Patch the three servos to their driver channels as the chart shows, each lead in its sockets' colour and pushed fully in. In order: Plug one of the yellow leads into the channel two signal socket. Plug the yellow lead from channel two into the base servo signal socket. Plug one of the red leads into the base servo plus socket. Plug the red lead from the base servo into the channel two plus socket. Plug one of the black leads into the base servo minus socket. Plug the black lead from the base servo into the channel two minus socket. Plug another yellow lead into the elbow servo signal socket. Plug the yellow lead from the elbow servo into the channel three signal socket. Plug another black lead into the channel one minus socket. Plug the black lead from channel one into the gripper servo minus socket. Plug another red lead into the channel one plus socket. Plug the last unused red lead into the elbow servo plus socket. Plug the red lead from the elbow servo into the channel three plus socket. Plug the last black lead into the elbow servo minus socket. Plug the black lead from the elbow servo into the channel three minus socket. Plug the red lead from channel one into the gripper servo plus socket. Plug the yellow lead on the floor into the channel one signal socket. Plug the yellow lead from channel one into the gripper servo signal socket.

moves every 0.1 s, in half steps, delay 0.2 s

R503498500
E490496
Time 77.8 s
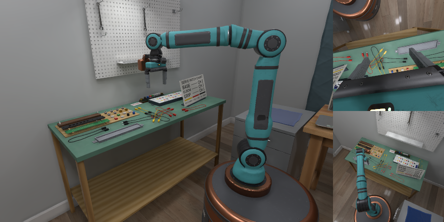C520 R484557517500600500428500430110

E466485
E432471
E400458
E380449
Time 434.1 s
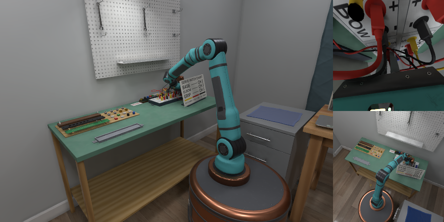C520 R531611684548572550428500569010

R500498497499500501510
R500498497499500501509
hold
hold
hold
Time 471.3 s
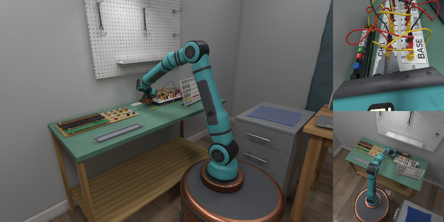C520 R476611654545560566583500443010

R502498499498500501509
hold
hold
hold
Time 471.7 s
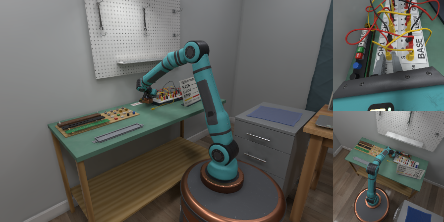C520 R477611654545561565583500444019

R500498500
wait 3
R497482488501498502500
R492466477501498504500
R489452462494500509500
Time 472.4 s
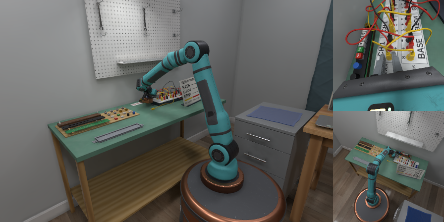C520 R476611654545561565583500444019

R488450453484504515500
R489458447472506519500
R492468445464508521500
R496476445460508522500
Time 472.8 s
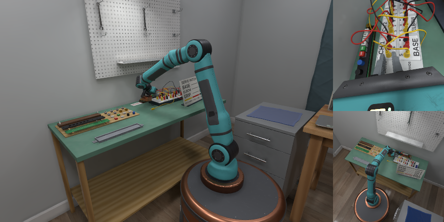C520 R475605648542566562582502443019

R497484443457508522500
R498488445456506524500
R498492447456504525500
R498496447456504525500
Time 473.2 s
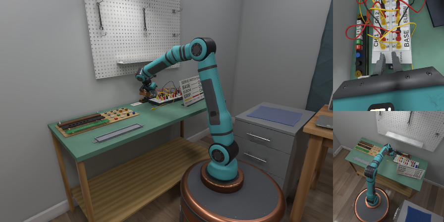C520 R474601640535582545580499440019

R499498448458502527500
R498500448456502528500
R500502450456502528500
R500506450456500528500
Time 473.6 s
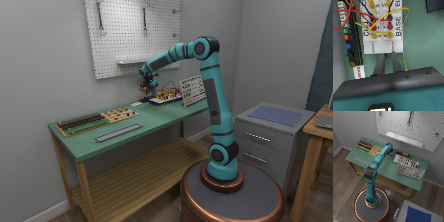C520 R473601631523594523579496439019

R499508453459500529500
R500510454460500530500
R500512457461500532500
R500514457460502533500
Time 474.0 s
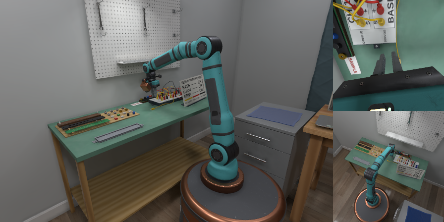C520 R473602624508600501580494440019

R500516460460502533500
R498518461462502533500
R498520464464502535500
R500522467464504535500
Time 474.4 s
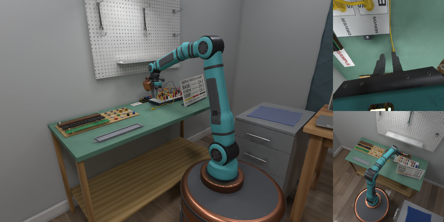C520 R473605617491597479580495441019

R500524470464506535500
R502526476467506533500
R500526480472508529500
R500526487477506523500
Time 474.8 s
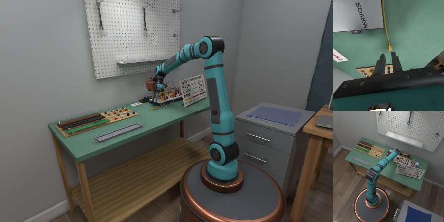C520 R472609612472588461580498440019

R500524490483506517500
R499520493
R501514494493502504500
hold
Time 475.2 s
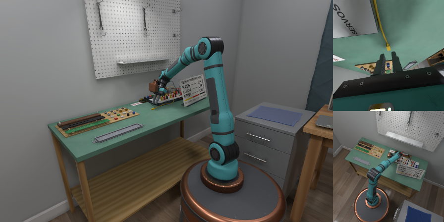C520 R472613610460578452578500437019

hold
hold
hold
R495514491501500502500
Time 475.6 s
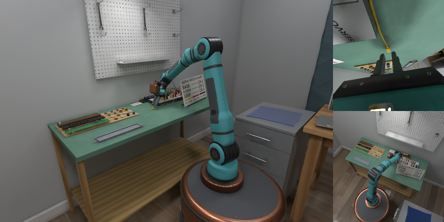C520 R472615610460577450577499437019

R490528485
R487536482
R489534483
R492522488
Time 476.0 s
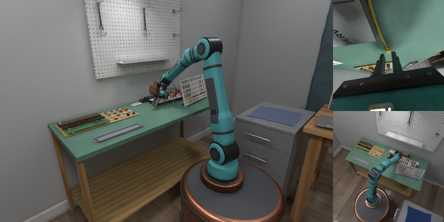C520 R471618608459577450577500436019

hold
hold
hold
hold
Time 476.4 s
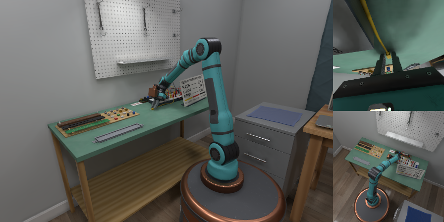C520 R470621607459577450577500437019

R500498500500500500481
hold
hold
R500496497
hold
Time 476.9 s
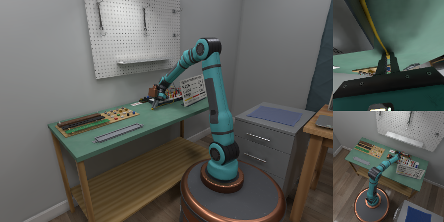C520 R470621607459577450577500437010

hold
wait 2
R496496493500502500500
R491494487500504500500
R482494476500506500500
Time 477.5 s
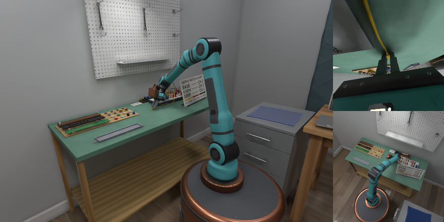C520 R470621607459577450577500437010

R476494466500508500500
R469496458500510500500
R466496453501512501500
R468498456501512501500
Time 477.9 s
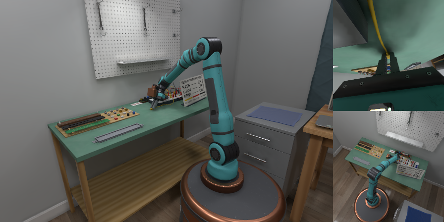C520 R467621603458577452575500434010

R471500458
R479502470499506501500
R486502480499504501500
hold
